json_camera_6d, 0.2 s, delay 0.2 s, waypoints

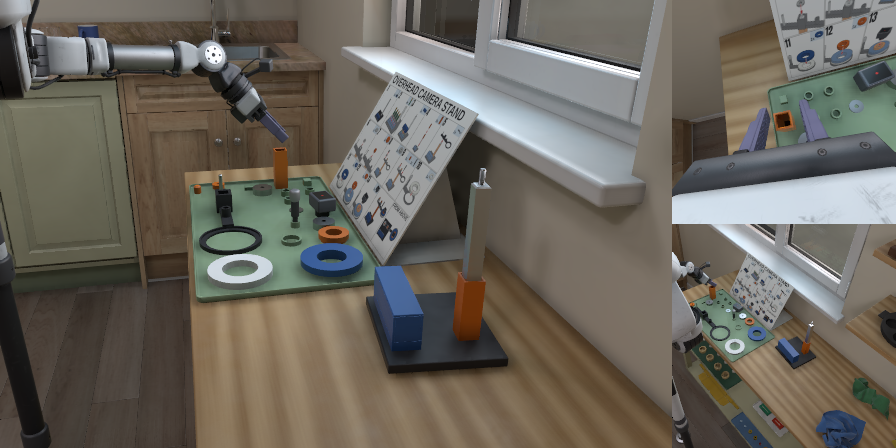R -124 -203 1400, 65 63 42, 20 39 -90, 42. Base. Camera 492, 1 -92 -39
{"arm": {"position": [-0.124, -0.203, 1.400], "rotation": [0.733, -0.669, -0.122, 0.204, 0.387, -0.899], "gripper": 0.042}, "base": [0.000, 0.000, 0.000]}

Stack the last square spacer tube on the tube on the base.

{"arm": {"position": [-0.127, -0.194, 1.412], "rotation": [0.722, -0.683, -0.110, 0.226, 0.384, -0.895], "gripper": 0.042}, "base": [0.000, 0.000, 0.000]}
